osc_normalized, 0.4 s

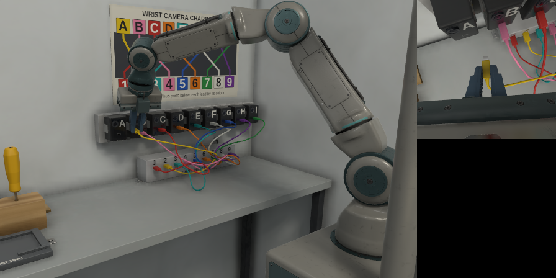R 613 299 204, 42 -9 -90, -19 -98 1, 12. Camera -347 766 401, 78 -59 -21, -60 -80 2

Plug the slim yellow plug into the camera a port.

[0.200, 0.101, -0.094, -0.007, 0.011, 0.280, 1.00]
